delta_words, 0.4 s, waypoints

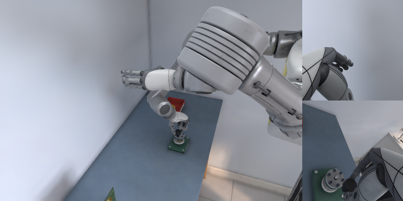R 117 802 891, -1 100 0, 91 1 41, 17, tips 15 27 134, 17 71 135, 7 48 68, -12 47 60. L -46 366 720, -46 24 86, 89 4 46, 104, tips 9 10 133, 25 -112 135, 7 -113 135, -11 -113 131. Base. Camera 936, -2 56 83, 100 3 0

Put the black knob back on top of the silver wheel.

R right 8 up 9 away 31 ccw 33 tipright 1 close 15t501520494i502482494m500500500r500499500 L away 1 tipaway 0 B500500500
